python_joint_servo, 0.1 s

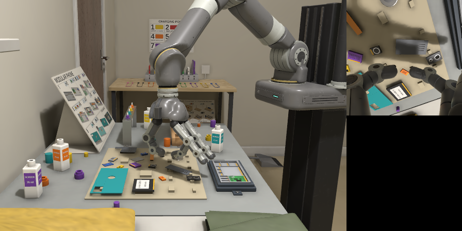R joints -10 50 20 84 -29 55 -116, 640 282 59, 0 9 -100, -71 71 6, 21, tips 0 -25 158, 30 122 159, 0 20 159, -30 124 158. Torso joints 728. Camera 914 1213 407, -29 -93 -23, -96 29 2
arm.servo_j([-0.181, 0.866, 0.356, 1.458, -0.513, 0.967, -2.027])
arm.gripper.move(0.021)
arm.move_thumb(0.000, -0.025, 0.158)
arm.move_index(0.030, 0.122, 0.159)
arm.move_middle(0.000, 0.020, 0.159)
arm.move_ring(-0.030, 0.124, 0.158)
torso.move(0.728)

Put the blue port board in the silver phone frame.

arm.servo_j([-0.151, 0.925, 0.315, 1.331, -0.504, 1.006, -1.989])
arm.gripper.move(0.023)
arm.move_thumb(0.000, -0.024, 0.158)
arm.move_index(0.030, 0.125, 0.157)
arm.move_middle(0.000, 0.022, 0.160)
arm.move_ring(-0.030, 0.125, 0.157)
